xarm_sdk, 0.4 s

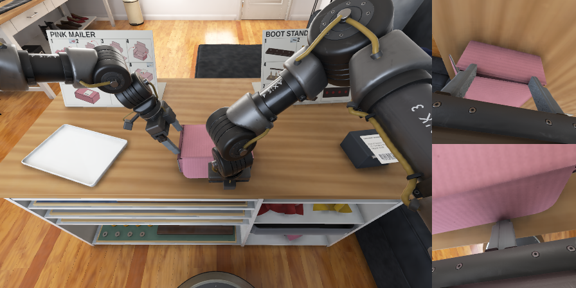R 444 -34 19, 25 1 -97, 3 -100 0, 0. L 566 127 85, 1 -42 -91, 100 3 0, 90. Base. Head 0 50. Camera 124 0 583, 64 0 -77, 0 -100 0
right.set_servo_cartesian([444.2, -34.5, 18.5, -180.0, -14.6, 1.6])
right.set_gripper_position(0)
left.set_servo_cartesian([565.6, 127.1, 85.3, 179.9, 24.5, 91.5])
left.set_gripper_position(694)
base.move(0.0, 0.0, 0.0)
head.move(-0.1, 50.1)

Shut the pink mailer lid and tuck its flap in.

right.set_servo_cartesian([459.8, -33.7, 56.3, -179.9, -9.0, 1.6])
left.set_servo_cartesian([565.6, 127.0, 74.4, 179.9, 23.9, 91.5])
base.move(0.1, 0.0, 0.0)
